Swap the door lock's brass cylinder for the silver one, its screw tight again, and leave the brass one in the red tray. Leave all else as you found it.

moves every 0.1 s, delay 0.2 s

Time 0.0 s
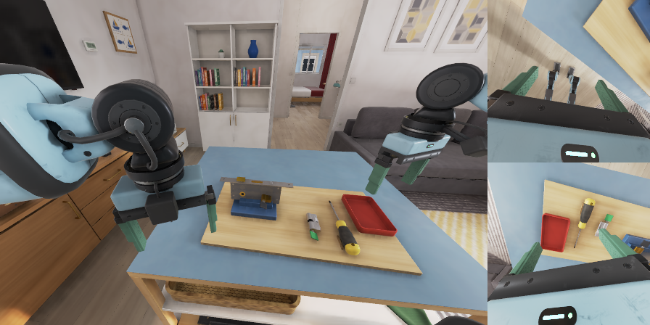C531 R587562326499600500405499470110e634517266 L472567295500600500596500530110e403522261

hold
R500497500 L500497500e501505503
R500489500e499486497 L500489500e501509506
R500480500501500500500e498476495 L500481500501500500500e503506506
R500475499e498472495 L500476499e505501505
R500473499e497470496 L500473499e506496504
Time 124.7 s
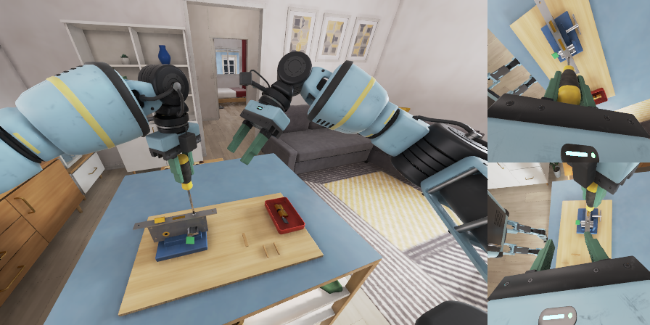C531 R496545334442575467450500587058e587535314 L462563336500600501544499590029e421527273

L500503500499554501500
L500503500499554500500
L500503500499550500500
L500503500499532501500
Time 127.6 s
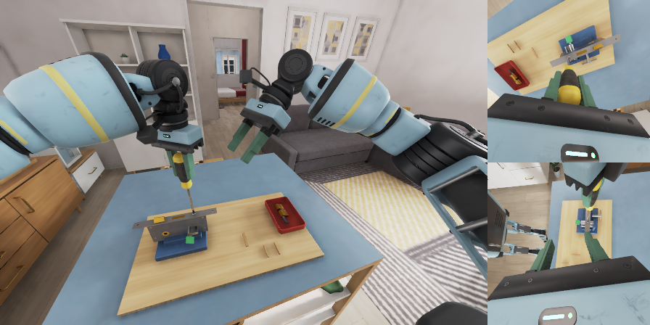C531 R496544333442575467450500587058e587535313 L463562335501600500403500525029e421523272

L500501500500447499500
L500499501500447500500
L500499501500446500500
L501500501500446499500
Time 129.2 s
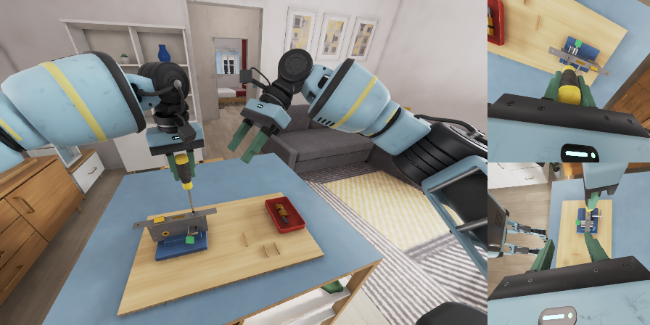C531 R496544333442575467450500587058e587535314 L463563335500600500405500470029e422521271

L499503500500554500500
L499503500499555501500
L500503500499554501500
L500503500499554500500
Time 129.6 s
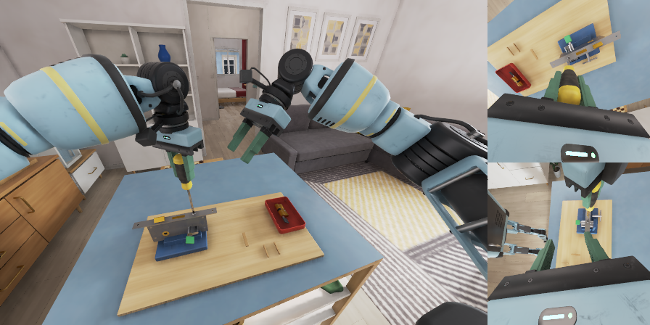C531 R496544333442575467450500587058e587535314 L463563335500600501413500548029e421523272

L499503500499555500500
L499503500499554500500
L500503501499554500500
L500503501499555500500
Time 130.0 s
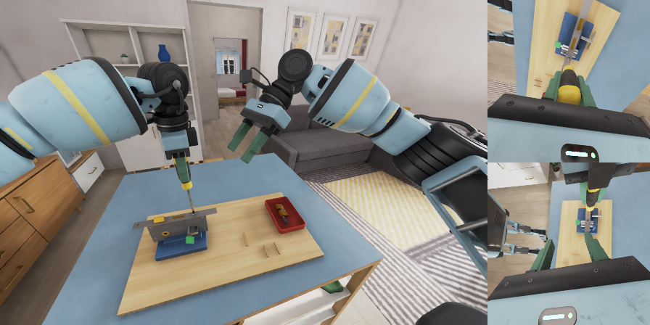C531 R496544333442575467450500587058e587535314 L463563335500600501475499597029e421525272

L500503500499554501500
L500503500499554501500
L500503500499554500500
L500503500499554500500e501500501
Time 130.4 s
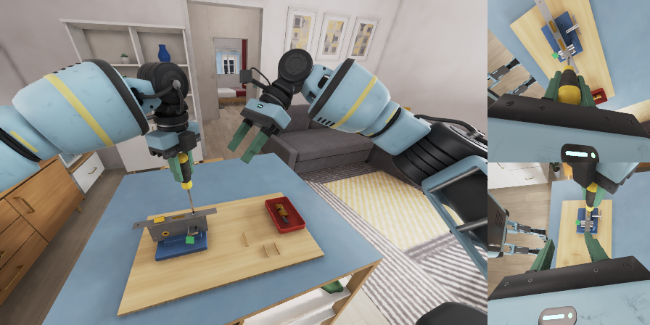C531 R496544333442575467450500587058e587535313 L462563336500600501552499585029e421527273

L500503500499555501500
L501503500499554501500
L501503500499551501500
L500500500499532500500
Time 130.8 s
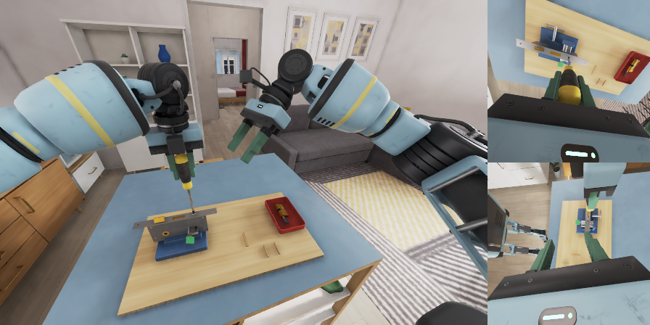C531 R496544333442575467450500587058e587535314 L463563336500600501595499531029e421527273

L500497500499508500500
L500496500499480500500
L499497499500458500500
L499499499500448500500
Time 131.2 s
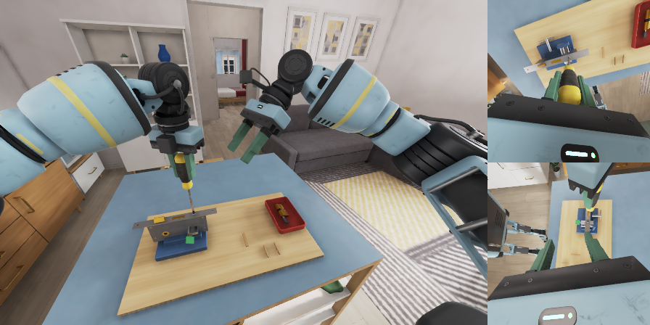C531 R496544333442575467450500587058e587535313 L463562336500600500597500475029e422527273

L499500500500447499500
L500500500500447499500
L499500499500447500500
L500500499500447500500
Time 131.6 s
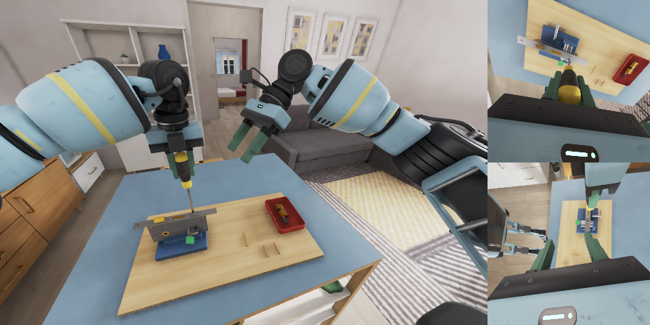C531 R496544333442575467450500587058e587535314 L463562336500600500594500535029e422527273

L500500499501447499500
L500500499501447499500
L500499500500446499500
L500499500499447500500
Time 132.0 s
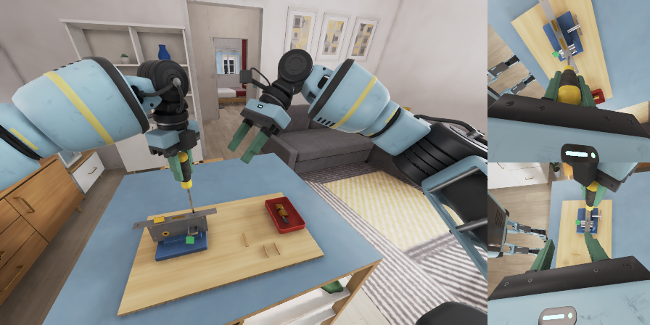C531 R496544333442575467450500587058e587535313 L462562335500600500530500595029e421526273

L500500499500447500500e501493499
L500500499500446500500
L500499499500447499500
L501500500500447499500
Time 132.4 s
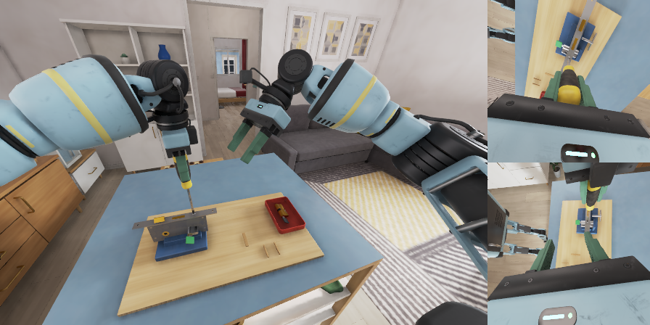C531 R496544333442575467450500587058e587535313 L463562335500600500452500588029e421524272

L501500500500447500500
L501499500500447500500
L501499500500446500500
L501500500500447499500
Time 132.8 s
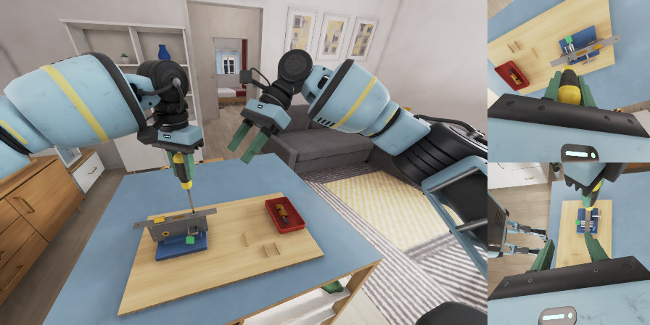C531 R496544333442575467450500587058e587535313 L463562335501600500406501535029e421522272

L500500501500447500500
L500500501500447500500e502493497
L501499500500447500500
L501499500500447500500
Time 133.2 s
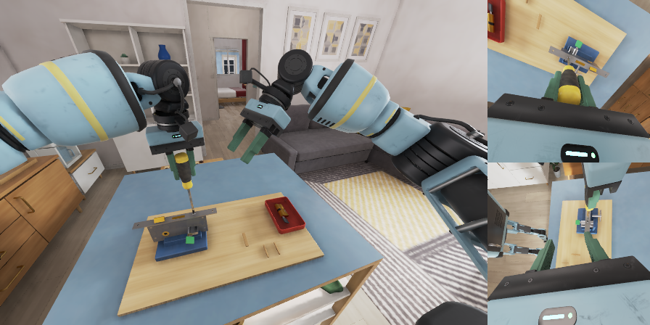C531 R496544333442575467450500587058e587535314 L463562335501600500410500457029e422521271

L500500501500450499500
L500500501500469499500
L499500500500489500500
hold
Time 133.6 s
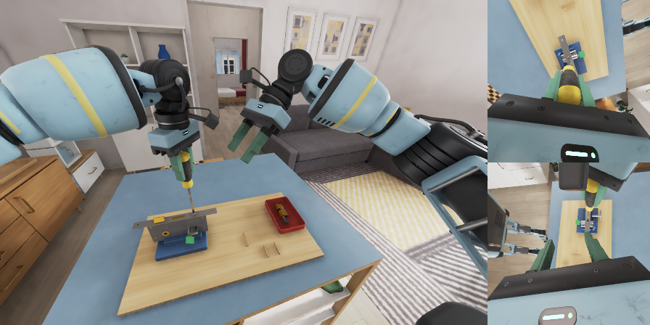C531 R496544333442575467450500587058e587535314 L463562335500600500468500405029e423518270

hold
L500504500500504500500
L500507500500511500500
L500505500500527500500
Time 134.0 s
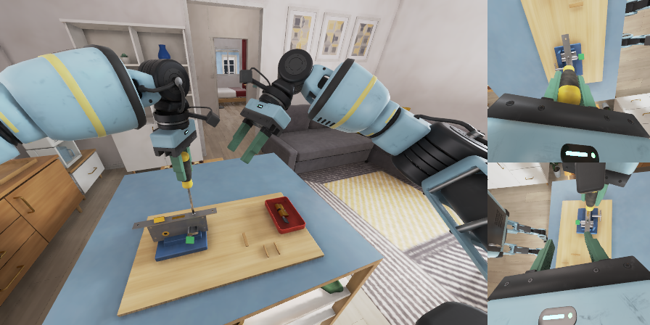C531 R496544333442575467450500587058e587535313 L463562335500600500487500401029e423518270

L500503500500544501500
L500503500500551501500
L499503500500553500500
L499504500500553500500
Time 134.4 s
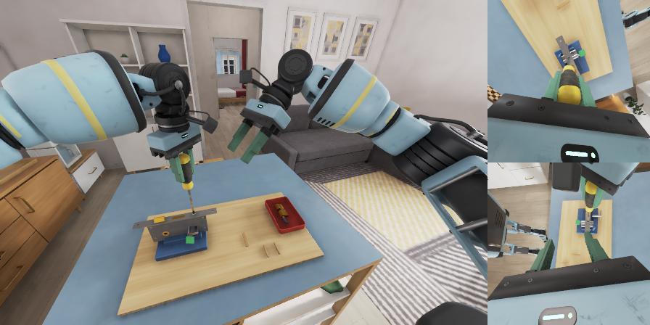C531 R496544333442575467450500587058e587535314 L463563335500600500458500409029e422520271

L499504500500553500500
L500504500500553501500
L499504500499553501500
L499504500499552500500
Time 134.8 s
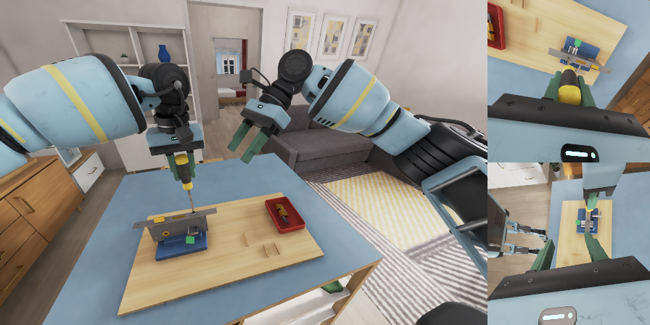C531 R496544333442575467450500587058e587535314 L463563335500600501406500466029e421522272

L499504500499553500500
L499504500499553500500e499504501
L499504500499553500500e499501500
L499504500499554500500e498504500
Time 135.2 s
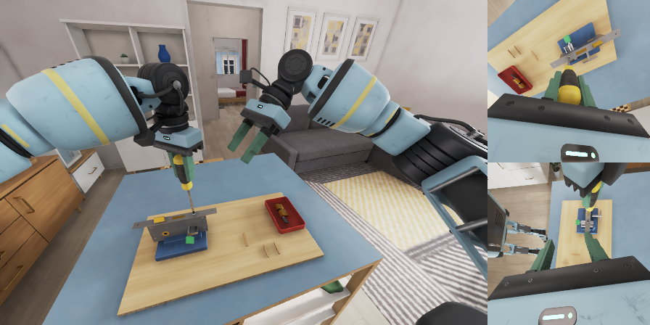C531 R496544333442575467450500587058e587535314 L463563335500600501415500552029e421524272

L500504500499554501500
L500504501499553501500
L500504501499552500500
L499504501499553500500
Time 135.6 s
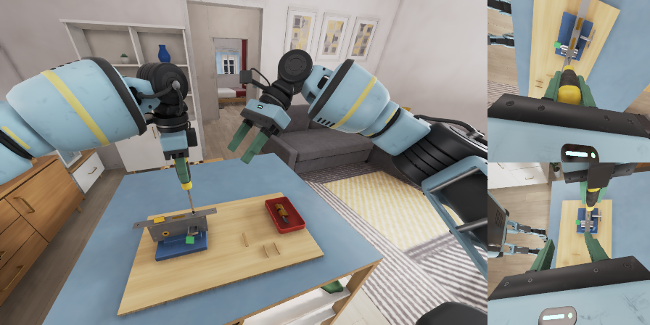C531 R496544333442575467450500587058e587535314 L462563335500600501478499598029e421525272

L500504500499554500500
L500504500499553501500
L500504500499553501500
L500504501499553501500
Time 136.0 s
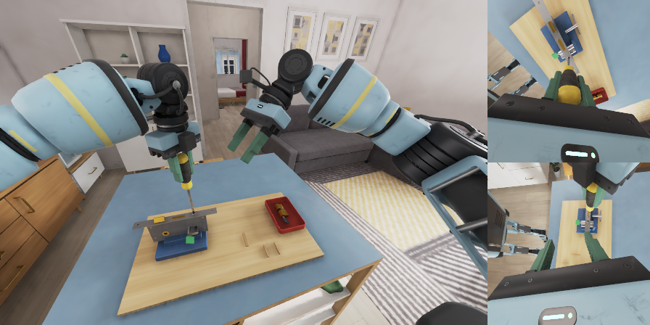C531 R496544333442575467450500587058e587535314 L462563336500600501554499584029e421526273

L500504500499553501500
L500500500500491500500
L499500500
hold
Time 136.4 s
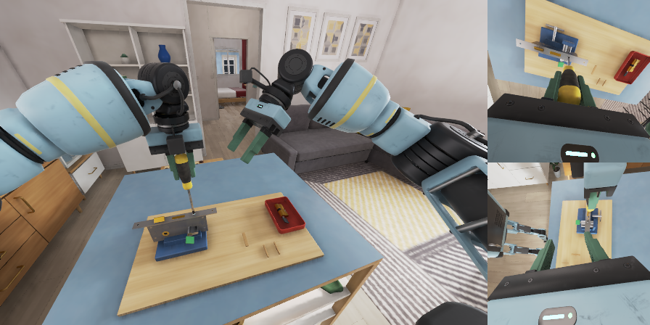C531 R496544333442575467450500587058e587535314 L463563336500600501598500521029e421528273

hold
hold
L500502501499504500500
L500504501499509501500
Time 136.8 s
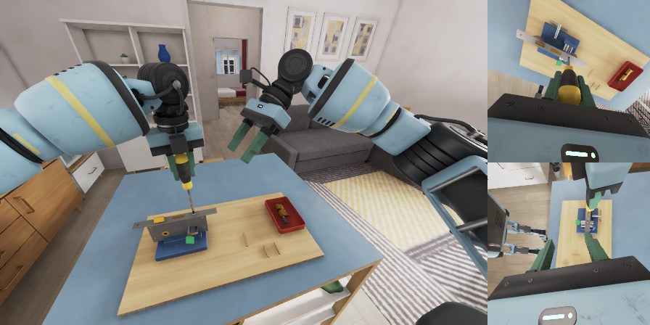C531 R496544333442575467450500587058e587535313 L463563336500600501589499545029e421527273

L500505501499511501500
L500505500500511501500
L500505500500512500500
L499505501499512500500
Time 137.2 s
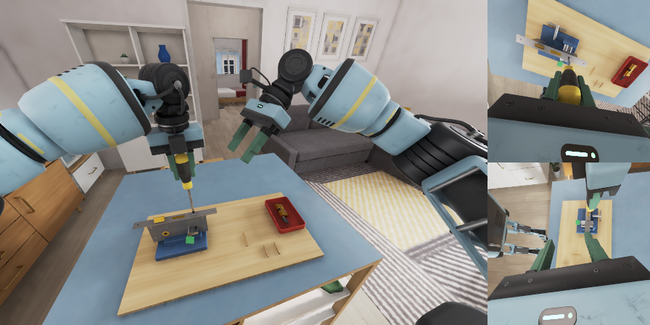C531 R496544333442575467450500587058e587535314 L463563336500600500593500536029e422528274

L499505501499511500500
L500505500500511501500
L500505500500511501500
L500505500500511501500
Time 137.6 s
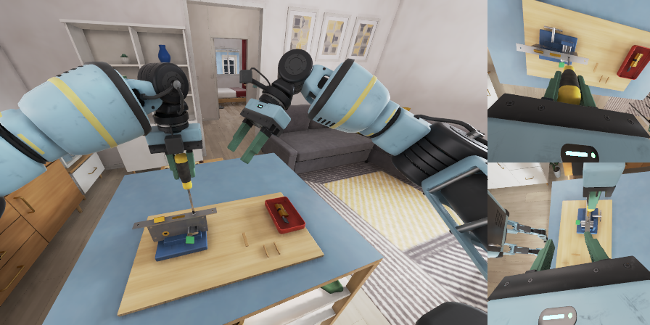C531 R496544333442575467450500587058e587535314 L462563336501600500598499521029e422528274

L500500501500499500500
L500500500
hold
hold
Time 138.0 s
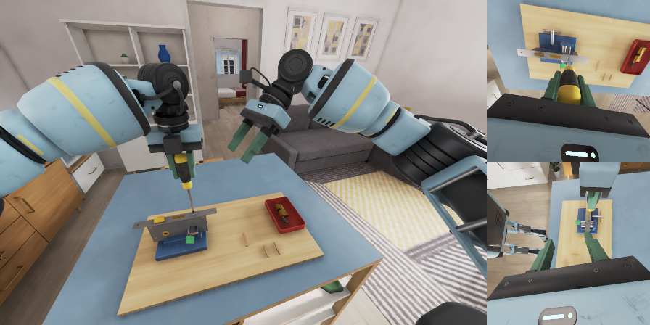C531 R496544333442575467450500587058e587535314 L462563336500600501599499514030e421528274

hold
L501497500
L501492499499500500500
L501485499499499500500e507487498
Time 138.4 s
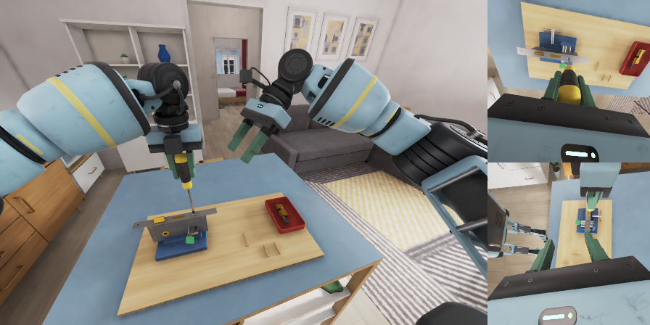C531 R496544333442575467450500587058e587535313 L462563336500600501599499517029e421528273

L502481499501498499500e504484496
L507484497504497494500e492488494
L511491495506495489500e480498494
L513499494507493486500
